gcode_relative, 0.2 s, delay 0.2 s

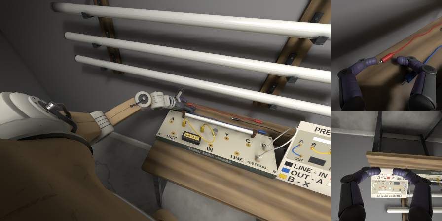R 344 -348 851, 58 27 -77, -42 91 0, 25, tips 0 -21 130, 0 21 131. L 604 367 771, 84 -20 -50, -23 -97 0, 40, tips 0 28 130, 0 -28 131. Base. Head 44 44. Camera 86 56 1299, 52 49 -70, 69 -72 0

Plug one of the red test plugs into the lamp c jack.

T1 G91 G1 X0.0 Y0.0 Z0.0 A0.0 B0.0 C0.0 S24.4
T2 G91 G1 X4.3 Y-1.7 Z-4.2 A0.0 B0.5 C0.0 S40.4
